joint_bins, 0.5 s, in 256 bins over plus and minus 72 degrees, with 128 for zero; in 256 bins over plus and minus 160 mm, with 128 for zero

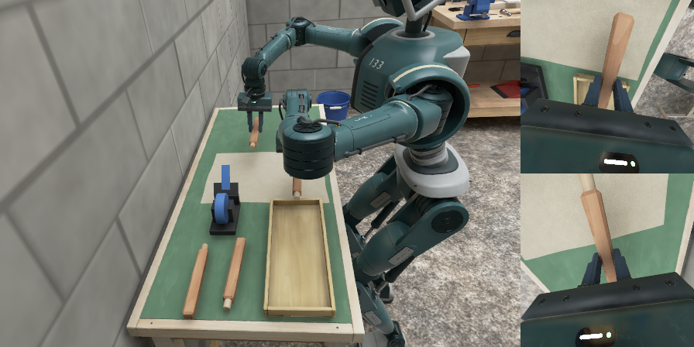R joints 96 38 -100 104 90 -81 -22, 458 -136 899, 6 1 -100, 100 -2 6, 23. L joints 96 40 -100 131 89 -84 -1, 317 120 896, 1 2 -100, -100 3 -1, 23. Torso joints 348. Base. Camera 319 936 1467, 10 -81 -57, -99 -8 -7

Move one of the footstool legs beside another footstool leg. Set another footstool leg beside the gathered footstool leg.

126 121 128 133 125 129 140 1 128 128 128 128 128 128 128 0 128 128 128 128
